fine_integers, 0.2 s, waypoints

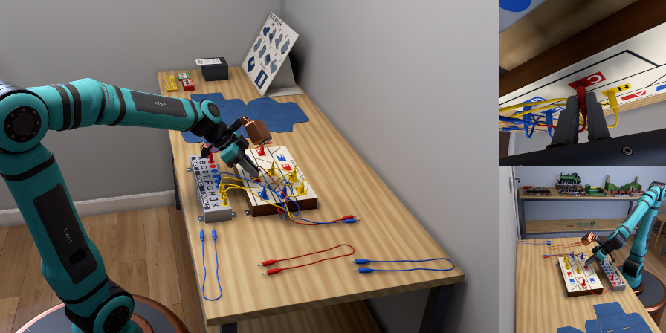R 561 105 870, 57 -33 -75, 50 87 0, 11. Camera 20 -981 1604, 37 78 -51, 90 -43 1
56136,10534,87026,6243,23556,-2332,1108

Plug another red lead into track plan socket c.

56213,10438,85499,6281,23701,-2367,0
